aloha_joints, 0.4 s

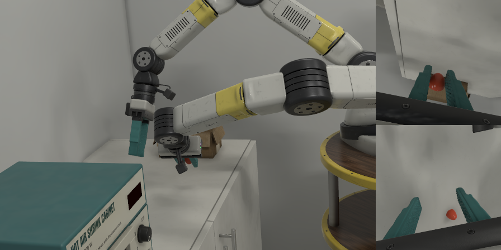R joints 35 39 1 83 20 44 -11, 659 -459 124, 35 20 -91, 56 74 38, 63. L joints -14 81 46 54 -5 64 -94, 537 -381 84, -49 -59 -64, 78 -63 0, 25. Camera 1251 995 642, -45 -85 -28, -87 48 -8
[-0.245, 1.405, 0.807, 0.949, -0.080, 1.109, -1.644, 0.23, 0.619, 0.681, 0.009, 1.457, 0.357, 0.767, -0.191, 0.57]

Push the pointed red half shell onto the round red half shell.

[-0.242, 1.402, 0.808, 0.957, -0.082, 1.102, -1.648, 0.14, 0.390, 0.879, -0.179, 1.142, 0.191, 0.770, 0.066, 0.57]
